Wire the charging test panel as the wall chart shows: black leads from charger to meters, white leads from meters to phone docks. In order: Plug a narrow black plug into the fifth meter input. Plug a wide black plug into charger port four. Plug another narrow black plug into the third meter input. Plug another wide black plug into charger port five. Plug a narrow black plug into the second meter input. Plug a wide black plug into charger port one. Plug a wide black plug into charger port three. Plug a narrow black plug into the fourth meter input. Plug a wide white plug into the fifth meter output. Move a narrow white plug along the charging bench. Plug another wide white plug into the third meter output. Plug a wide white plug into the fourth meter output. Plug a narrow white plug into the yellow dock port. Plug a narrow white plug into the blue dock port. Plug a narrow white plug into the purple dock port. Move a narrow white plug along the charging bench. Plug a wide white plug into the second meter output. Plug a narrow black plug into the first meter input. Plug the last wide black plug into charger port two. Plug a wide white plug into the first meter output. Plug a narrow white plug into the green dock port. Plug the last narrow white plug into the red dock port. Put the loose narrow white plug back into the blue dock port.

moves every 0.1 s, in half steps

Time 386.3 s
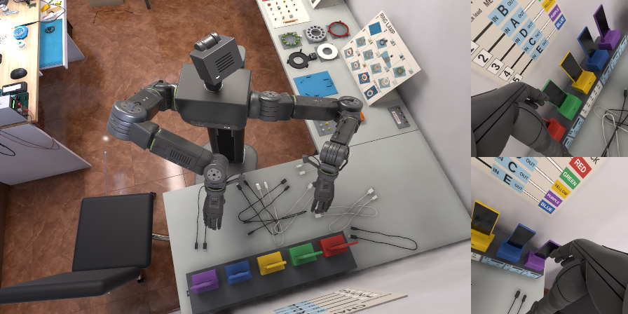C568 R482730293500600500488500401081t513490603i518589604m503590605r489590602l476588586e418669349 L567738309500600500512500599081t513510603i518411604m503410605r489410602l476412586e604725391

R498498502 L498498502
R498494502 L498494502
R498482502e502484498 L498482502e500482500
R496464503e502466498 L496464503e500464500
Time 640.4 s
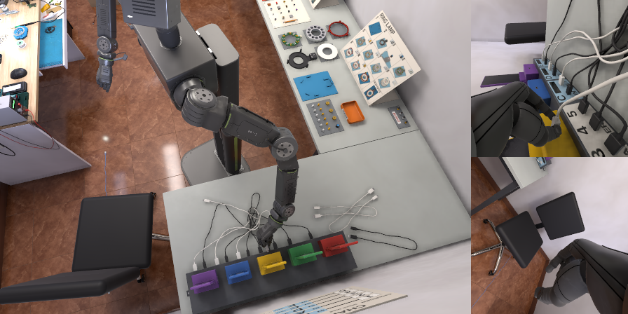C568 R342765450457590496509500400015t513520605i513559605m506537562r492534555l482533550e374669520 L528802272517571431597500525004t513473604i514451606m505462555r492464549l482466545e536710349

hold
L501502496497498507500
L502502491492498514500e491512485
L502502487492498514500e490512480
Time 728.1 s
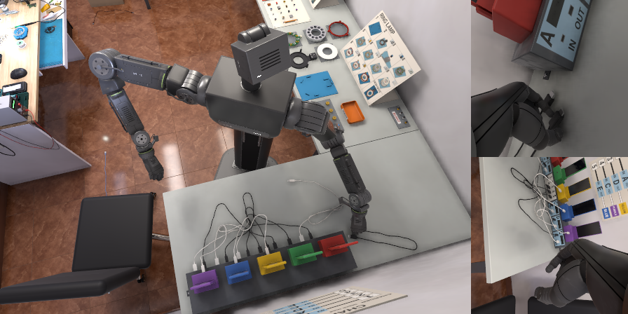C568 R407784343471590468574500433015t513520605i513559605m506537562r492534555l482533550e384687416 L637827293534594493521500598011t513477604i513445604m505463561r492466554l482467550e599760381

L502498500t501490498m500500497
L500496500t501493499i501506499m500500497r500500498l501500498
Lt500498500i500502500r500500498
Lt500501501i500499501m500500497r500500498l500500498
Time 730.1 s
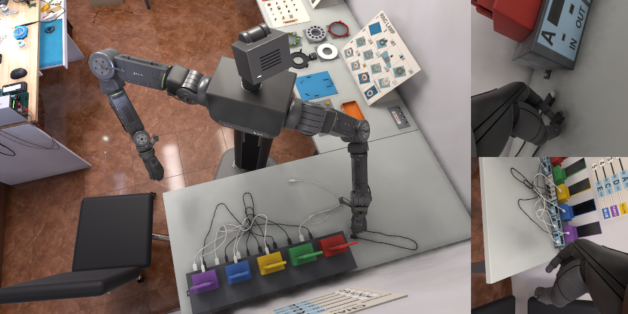C568 R407784343471590468574500433015t513520605i513559605m506537562r492534555l482533550e384687416 L637827293534594493521500598003t513471604i513450605m505463555r492464549l482465544e617744379

Lt501490497i502510497l500499498e543448467
L498496502t501492498i501509497e535454471
L497478505500498502500t501493498i501507497m500500499e528458488
L490462510500496502500t500497499i500503499e519464515
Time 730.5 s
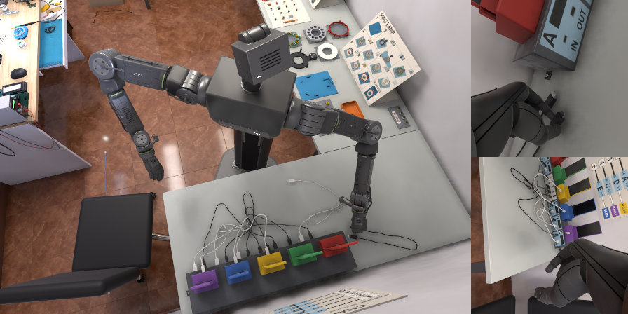C568 R407784343471590468574500433015t513520605i513559605m506537562r492534555l482533550e384687416 L637825293534594493520500598003t513471604i513450605m505462553r492464547l482465543e624736374

L468458535500492500500t501497499m500500501r500500501l500501501e501484555
L447468561500490500500m500500502e476506588
L429480583500488500500t501495499i501505499e454524611
L420486591500486500500t500494498i501507498e439530616
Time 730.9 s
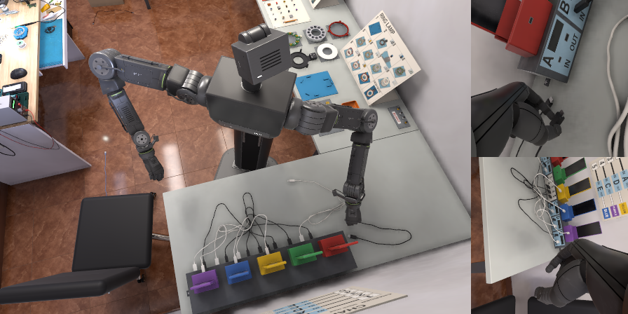C568 R407784343471590468574500433015t513520605i513559605m506537562r492534555l482533550e384687416 L628820303534594495515500599003t513472604i513449605m505462554r492464548l481466544e622735386

L411490589500486500500t500493498i501508498m500500499
L404494582500486500500t500491497i501509497r500500499
L396498571500486500500t501490497i502510496l501499499
L390502560500486500500m500500499
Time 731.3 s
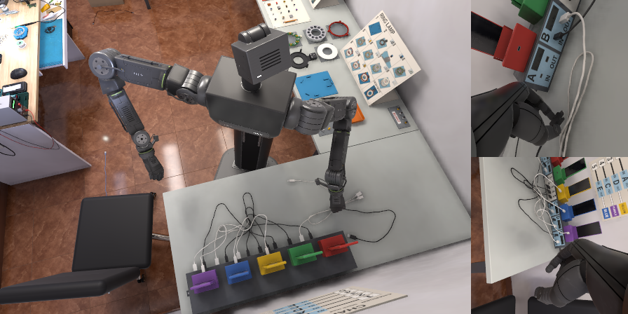C568 R407784343471590468574500433015t513520605i513559605m506537562r492534555l482533550e384687416 L611819317535594498507500600002t512471604i513450605m505462553r492464548l482465543e608741404

L383508549500486500500t502489496i502511496
L380510542500486500500e395540547
L379512536500488500500t502490497i501509497e416528531
L380512532500488500500t501492498i501508498e444520517
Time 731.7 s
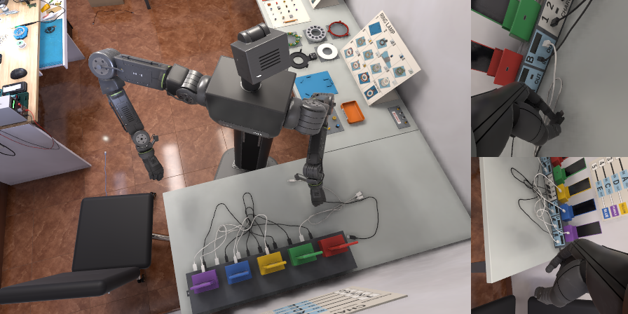C568 R407784343471590468574500433015t513520605i513559605m506537562r492534555l482533550e384687416 L591821324535594500499500600002t513471604i513450605m505462553r492464547l482465543e590748414

L395516527500488502500t501491497i501509497e464516505
L412520521500490502500t501490497i502511496e481516496
L446530515500492502500t501489497e499514484
L473536507e512512477
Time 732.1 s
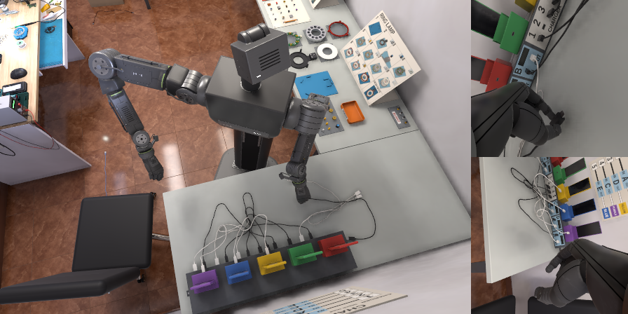C568 R407784343471590468574500433015t513520605i513559605m506537562r492534555l482533550e384687416 L577824328535594502493500600002t513471604i514451605m505462553r492464547l482465543e585751414

L494528503e515508481
Le510504490
L502504500t501492498i500507498
Lt501495499i500503499m500500501
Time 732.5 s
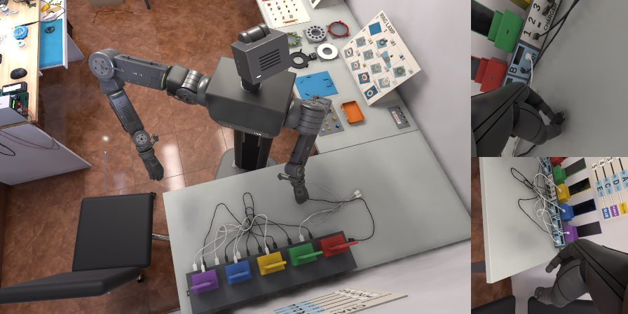C568 R407784343471590468574500433015t513520605i513559605m506537562r492534555l482533550e384687416 L576827328535594503492500600003t512471604i513450605m505462553r492464547l482465543e587751411

Lr500500501l500501501
Lm500500502
Lr500501502l500501502
L504502497
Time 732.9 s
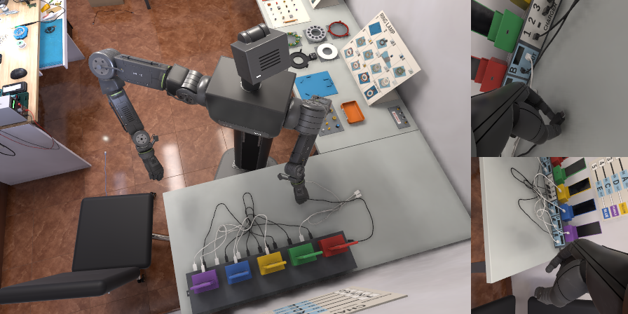C568 R407784343471590468574500433015t513520605i513559605m506537562r492534555l482533550e384687416 L576827328534594503492500600003t512472604i513450605m506463554r492464548l482466544e587751411

L504504497
hold
Li500505499m500500501
L504502499t502493497i501506498
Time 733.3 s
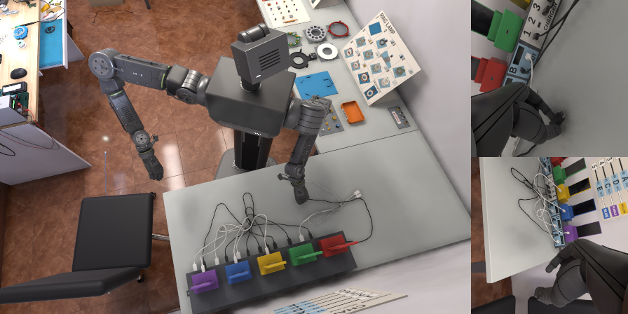C568 R407784344472590468574499433015t513520605i513559605m506537562r492534555l482533550e384687416 L576827328535594503492500600003t512472604i513450605m506463555r492465549l482466545e587752411

Lt502492497i501508498m500500499r499499499l500500499
Lt502490497i501509497r499499498l500499499
Lt501495499i501504499m500500499r500500499l500500499
L502502500t499500500i500499500m500500501r501501501l500500501
Lt500501500i500498500
Lt500502500
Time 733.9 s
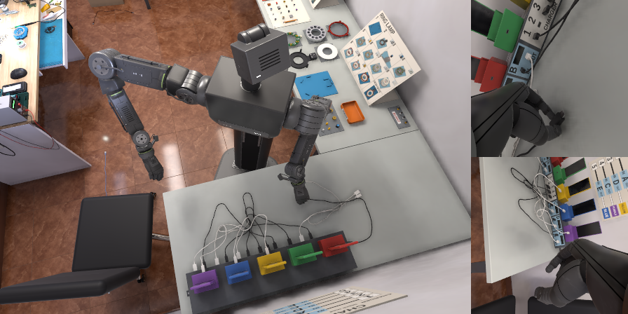C568 R407784343472590468574500433015t513520605i513559605m506537562r492534555l482533550e384687416 L576827328535594503492500600005t512473604i513449605m506463555r492465549l482466545e587752411

Lt500502500i500497500
Lt500503500i500496500
Lt500508500i499492500m500501502r500500502l501501502
Lt500509500i499490501m500501504
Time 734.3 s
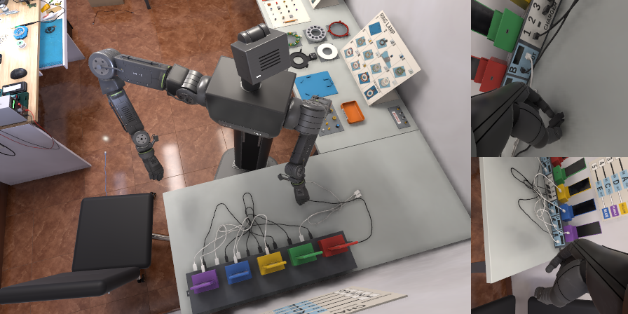C568 R407784343471590468574500433015t513520605i513559605m506537562r492534555l482533550e384687416 L576827328534594503492500600009t512475604i513446604m506463556r492465550l482466545e587752411

Lt501508500i499491501m500500503r499500502l500501503
Lt501506500i499493501m500499503r499500502l500501503
Lt501500500m500500504
Lt500496500i500501500r500501503
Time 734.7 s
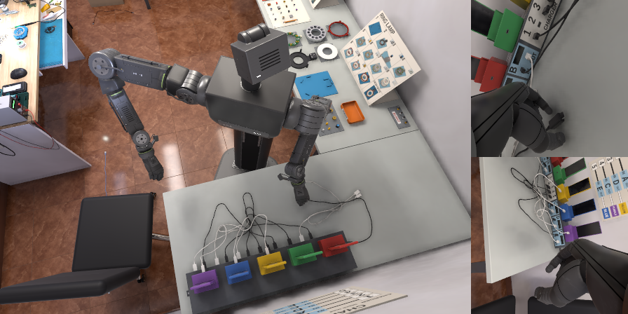C568 R407784343471590468574500433015t513520605i513559605m506537562r492534555l482533550e384687416 L576827328535594503492500600020t513483604i512437605m506463561r491466553l482467549e587752411

L502490500t500491499i501508499m500501501r500501502
L504470499t501487498i502513498m500500497r500500499l501499498
L508450500t501488497i502513497m500500497
L516442501t500505501i500497501m499500502r500500501l500500501
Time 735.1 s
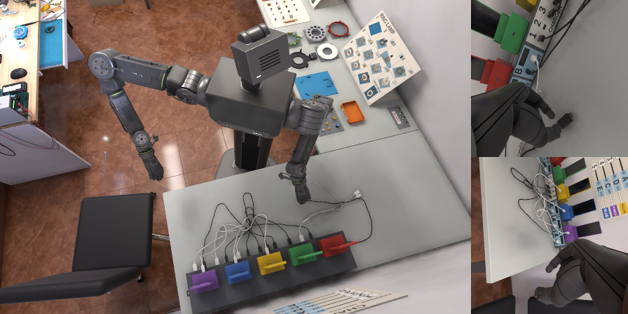C568 R407784343471590468574500433015t513520605i513559605m506537562r492534555l482533550e384687416 L577823328534594503492500600003t513472603i514449604m506464559r492466553l482467548e589750412

L516452501m500500502r500500502l500500501
L512472500m500500502
Lm500500501r500500501l500500501
Lt500501500
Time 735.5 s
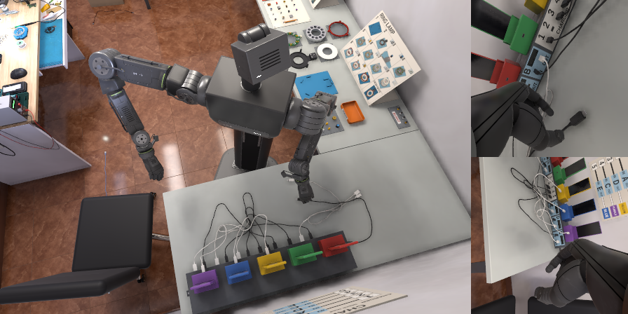C568 R407784343471590468574500433015t513520605i513559605m506537562r492534555l482533550e384687416 L579817328534594503492500600015t513480604i513442606m505464562r492466555l482467550e591747413

L502500500
hold
L502500500498504500500
L500498500496510501500
L500496498492524500500e533474500
L498494498486540501500
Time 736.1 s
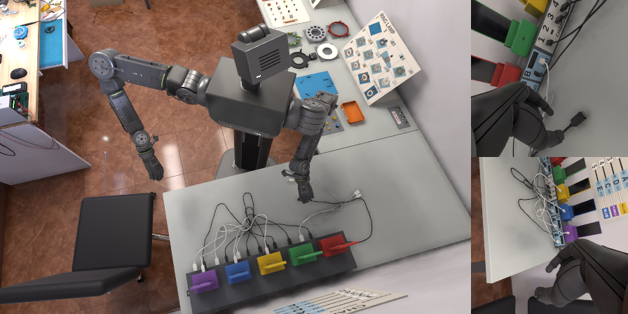C568 R407784343471590468574500433015t513520605i513559605m506537562r492534555l482533550e384687416 L579817328534594500496501600015t513480604i513441606m505464562r492466555l482467550e593746414

L495494497482554500500
L496494499478562500500
L494492499477564498500
L494492499477566498500
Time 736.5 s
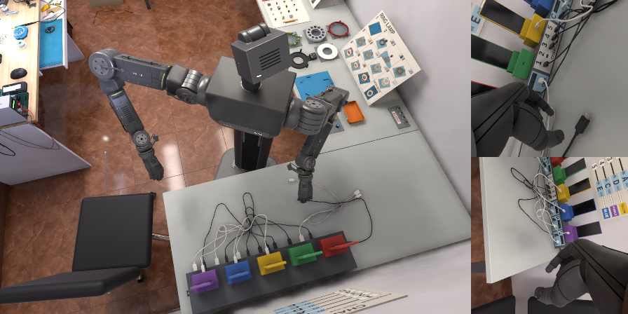C568 R407784343471590468574500433015t513520605i513559605m506537562r492534555l482533550e384687416 L577815326531592477531513594015t513480604i513441606m505464562r492466555l482467550e601738414

L494492499477566496500
L494494499475566497500
L496496501475564495500
L496496503475564495500
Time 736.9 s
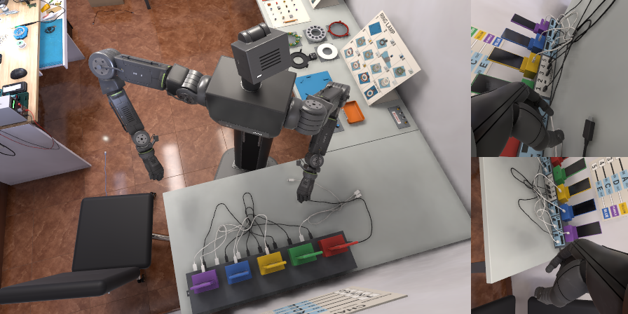C568 R407784343471590468574500433015t513520605i513559605m506537562r492534555l482533550e384687416 L576814325520586454564524573015t513480604i513441606m505464562r492466555l482467550e600735418

L497496505476564492500
L496496503476564492500
L496496501474564493500
L498496500474562493500
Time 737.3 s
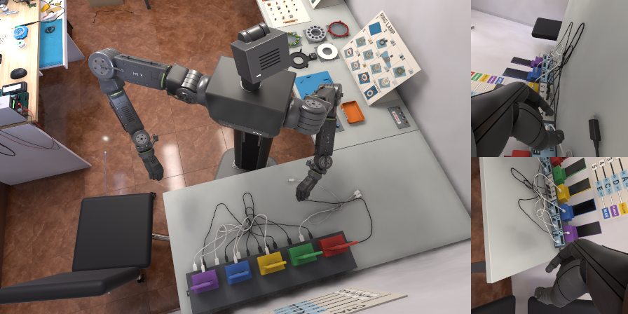C568 R407784344471590468574500433015t513520605i513559605m506537562r492534555l482533550e384687416 L575813326503578437587529540015t513480604i513441606m505464562r492466555l482467550e596739418

L500498502474562491500
L500498502476564490500
L502500502476564490500
L502502500476564490500
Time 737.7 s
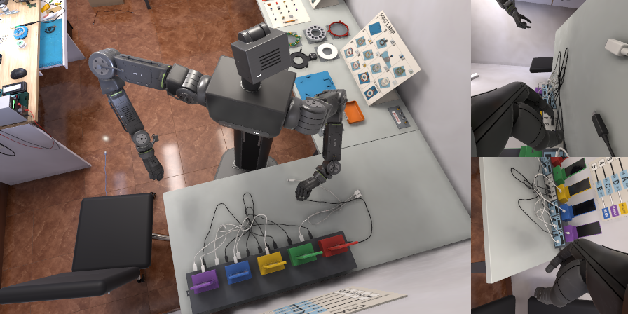C568 R407784343471590468574500433015t513520605i513559605m506537562r492534555l482533550e384687416 L574812326482568429596526500015t513480604i513441606m505464562r492466555l482467550e601741412

L504504501478564490500e540512445
L504504499477564488500
L504504501479564488500
L506506501479564488500
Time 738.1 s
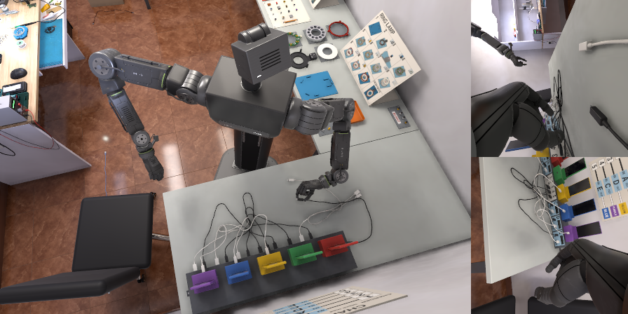C568 R407784343471590468574500433015t513520605i513559605m506537562r492534555l482533550e384687416 L574813326459560431591517461015t513480604i513441606m505464562r492466555l482467550e608743402

L506508501481564487500e549496425
L508508498483566487500e558482413
L508510498485566487500e564470400
L510510498487566486500e564464390
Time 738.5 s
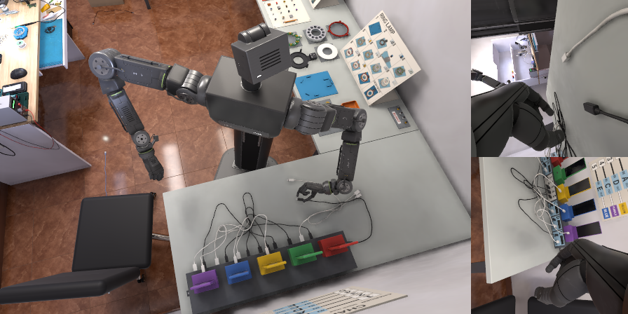C568 R407784343471590468574500433015t513520605i513559605m506537562r492534555l482533550e384687416 L574814326439557445570505429015t513480604i513441606m505464562r492466555l482467550e617741388

L512512500489566486500e555462385
L514512497491566485500e544462381
L514514497495566485500e530466380
L516514497499566484500e514474383
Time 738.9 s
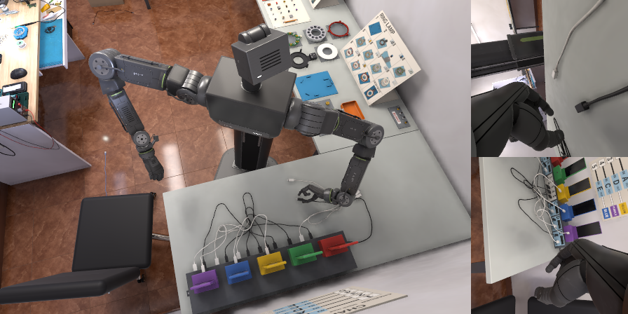C568 R407784343471590468574500433015t513520605i513559605m506537562r492534555l482533550e384687416 L575816327426560468537496407015t513480604i513441606m505464562r492466555l482467550e625734369

L516516497502566481500e502484394
L518516497506564480500e489496404
L516514497509554484500e484504420
L514512497509540486500e485500434
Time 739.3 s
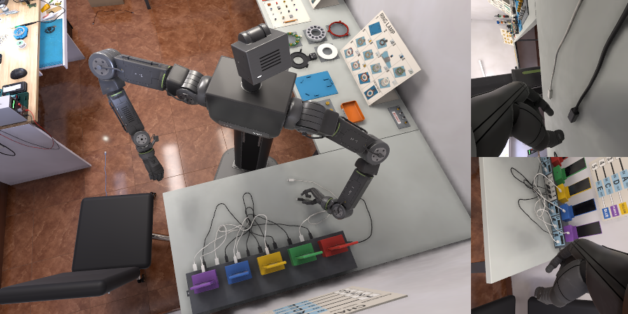C568 R407784343471590468574500433015t513520605i513559605m506537562r492534555l482533550e384687416 L578819327426568497500496400015t513480604i513441606m505464562r492466555l482467550e624733352

L508508498508526490500e487502454
Le493498473
hold
hold
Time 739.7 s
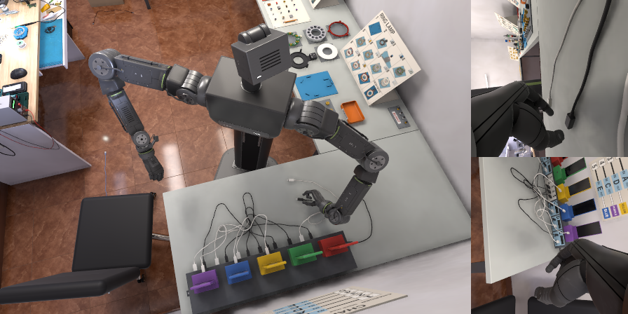C568 R407784343471590468574500433015t513520605i513559605m506537562r492534555l482533550e384687416 L579821327430571508489500401015t513480604i513441606m505464562r492466555l482467550e623733346

hold
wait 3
L499498504
hold
L499498504
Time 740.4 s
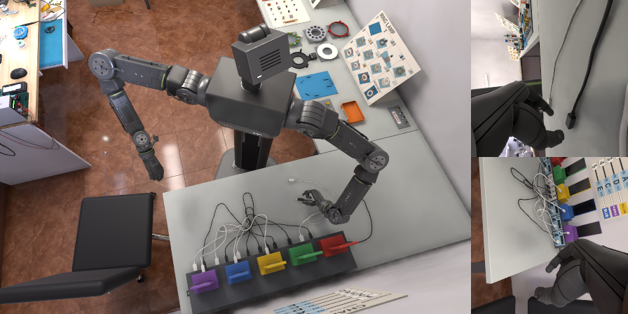C568 R407784343471590468574500433015t513520605i513559605m506537562r492534555l482533550e384687416 L579820327430571508489500401015t513480604i513441606m505464562r492466555l482467550e623733346

hold
hold
hold
L500514502
L500528500e486518491
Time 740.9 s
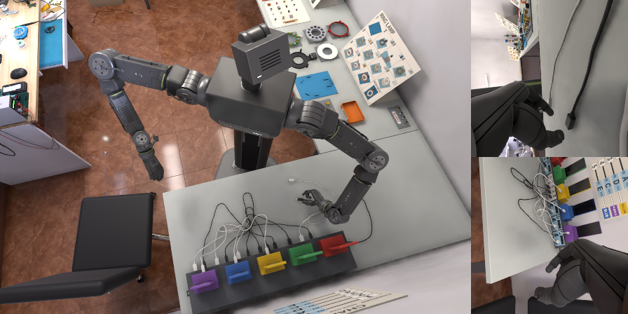C568 R407784343471590468574500433015t513520605i513559605m506537562r492534555l482533550e384687416 L579821328430571508489500401015t513480604i513441606m505464562r492466555l482467550e623733346

L498540500e480524483
L500540498e480520480
L500528500
hold
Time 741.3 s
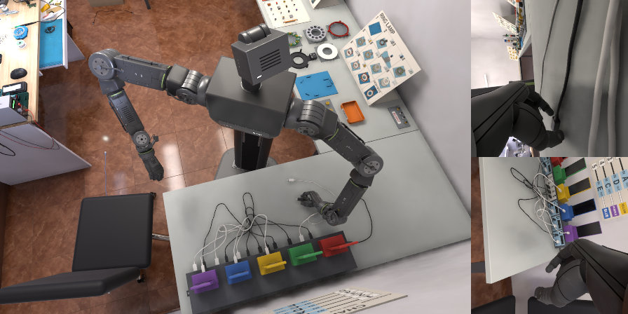C568 R407784343471590468574500433015t513520605i513559605m506537562r492534555l482533550e384687416 L579827327429570508489500401015t513480604i513441606m505464562r492466555l482467550e619737343

hold
L500502502
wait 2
L500500502t500498501i500503500
L500498502t500496501i500506500
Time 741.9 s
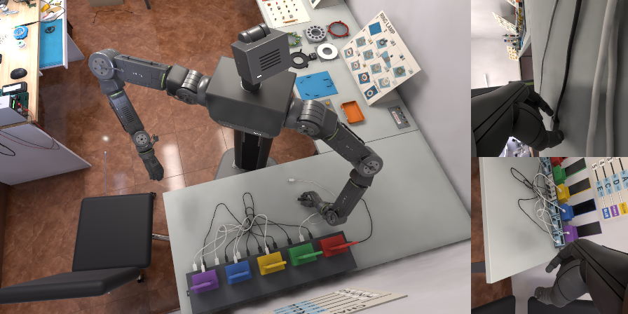C568 R407784343471590468574500433015t513520605i513559605m506537562r492534555l482533550e384687416 L579828327429570508489500401015t512480604i513441606m505464562r492466555l482467550e619737343

Lt500495500e503494493
Lt501494500i501507500
Lt501494500i501506500
Lt501495500i501506500
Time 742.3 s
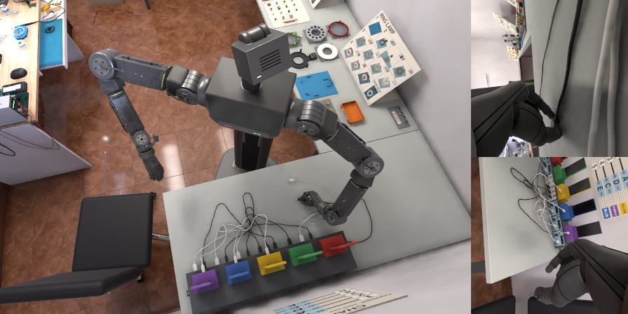C568 R407784343471590468574500433015t513520605i513559605m506537562r492534555l482533550e384687416 L579827327430571508489500401005t512474605i513448606m505464562r492466555l482467550e620736342

Lt500494500i501507500
Lt500497499i500505499
Lt500492497i501509496m500500499r500500499l500500499
Lt501488495i502512494m500500497r500500497l501500498
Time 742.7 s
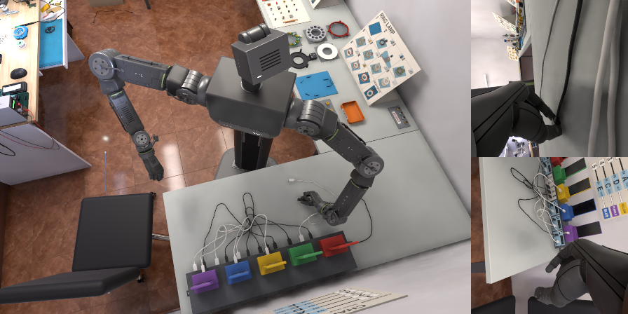C568 R407784343471590468574500433015t513520605i513559605m506537562r492534555l482533550e384687416 L579827327430571508489500401003t512473605i513451606m505464562r492466555l482467550e620736342

Lt501491497i501507497
Lt501493498i501505498m500500497l501500498
Lm500500497r500500498l500500498
L500494502i501506498r500500498l500500498
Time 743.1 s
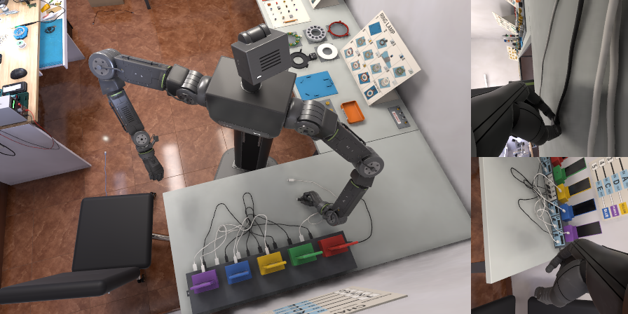C568 R407784343471590468574500433015t513520605i513559605m506537562r492534555l482533550e384687416 L579827327430571508489500401003t512472604i513451605m505464558r492466552l482467547e620736342

L502472500m500500498
L506450497500498500500
L511438494500482500500
L517438493500462500500t501492498i501508498m500499499r500499499l500499499
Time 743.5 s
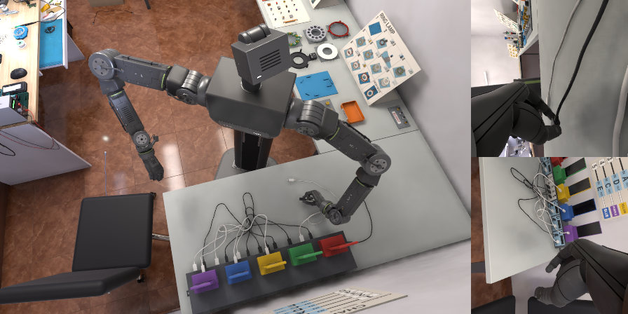C568 R407784343471590468574500433015t513520605i513559605m506537562r492534555l482533550e384687416 L579821326430571506491500400003t512472604i513451605m505463557r492466551l482467546e623730342

L524446489500446502500t501491497i501509497m500499498
L529456484500436502500t502490497i502510497r500499498l500499498
L533466481500432502500t502489497i502512496m500500498
L533476479500430500500t502487496i502513495m500500498r500499498
